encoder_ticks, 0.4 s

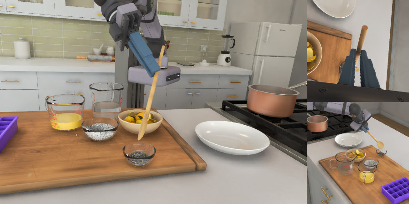R joints 79 46 54 46 67 35, 353 -570 221, 71 -14 -69, 52 -57 64, 10. Torso joints 847. Camera 630 -1089 303, -44 85 -27, 88 48 6
2951,2569,2666,2576,2816,2447,10,847

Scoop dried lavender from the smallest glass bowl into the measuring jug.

2952,2600,2641,2597,2830,2413,0,847
